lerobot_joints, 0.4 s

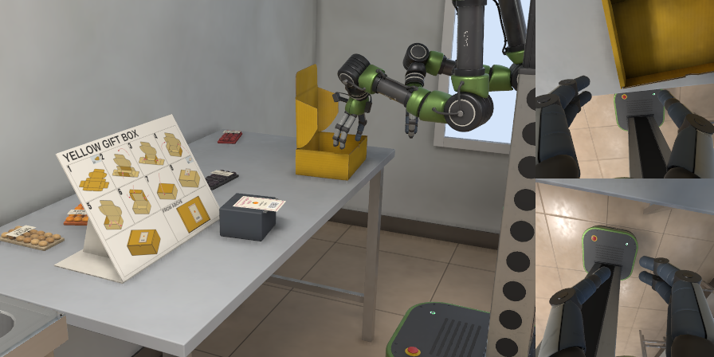R joints -15 -26 131 41 -101 99, 263 -98 129, 0 0 -100, 26 -97 0, 39, tips 0 -29 145, 12 28 147, -12 27 146. L joints -10 -12 120 38 -95 93, 403 98 130, 21 -1 -98, -18 -98 -3, 94, tips 0 56 146, 12 -55 147, -12 -54 146. Torso joints 695. Base. Camera -236 1911 632, 43 -85 -31, -89 -45 0
{"right_j1.pos": -15.0, "right_j2.pos": -26.3, "right_j3.pos": 130.7, "right_j4.pos": 41.0, "right_j5.pos": -101.0, "right_j6.pos": 99.4, "right_grip.pos": 31, "right_thumb_x.pos": 0.0, "right_thumb_y.pos": -28.7, "right_thumb_z.pos": 145.3, "right_index_x.pos": 11.5, "right_index_y.pos": 28.1, "right_index_z.pos": 146.8, "right_middle_x.pos": -11.5, "right_middle_y.pos": 27.0, "right_middle_z.pos": 146.3, "left_j1.pos": -10.1, "left_j2.pos": -12.4, "left_j3.pos": 120.1, "left_j4.pos": 38.5, "left_j5.pos": -95.2, "left_j6.pos": 93.0, "left_grip.pos": 74, "left_thumb_x.pos": 0.0, "left_thumb_y.pos": 56.1, "left_thumb_z.pos": 145.7, "left_index_x.pos": 11.5, "left_index_y.pos": -54.9, "left_index_z.pos": 146.5, "left_middle_x.pos": -11.5, "left_middle_y.pos": -54.4, "left_middle_z.pos": 146.3, "t1.pos": 695.0, "forward.pos": 0.0, "left.pos": 0.0, "turn_left.pos": 0.0}

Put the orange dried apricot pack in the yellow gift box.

{"right_j1.pos": -15.1, "right_j2.pos": -26.2, "right_j3.pos": 131.8, "right_j4.pos": 41.1, "right_j5.pos": -101.8, "right_j6.pos": 100.2, "right_grip.pos": 31, "right_thumb_x.pos": 0.0, "right_thumb_y.pos": -28.9, "right_thumb_z.pos": 145.4, "right_index_x.pos": 11.5, "right_index_y.pos": 27.8, "right_index_z.pos": 146.8, "right_middle_x.pos": -11.5, "right_middle_y.pos": 27.3, "right_middle_z.pos": 146.4, "left_j1.pos": -10.1, "left_j2.pos": -12.3, "left_j3.pos": 121.1, "left_j4.pos": 38.6, "left_j5.pos": -96.1, "left_j6.pos": 93.7, "left_grip.pos": 75, "left_thumb_x.pos": 0.0, "left_thumb_y.pos": 56.4, "left_thumb_z.pos": 145.8, "left_index_x.pos": 11.5, "left_index_y.pos": -54.2, "left_index_z.pos": 146.4, "left_middle_x.pos": -11.5, "left_middle_y.pos": -54.2, "left_middle_z.pos": 146.4, "t1.pos": 720.4, "forward.pos": 0.0, "left.pos": 0.0, "turn_left.pos": 0.0}
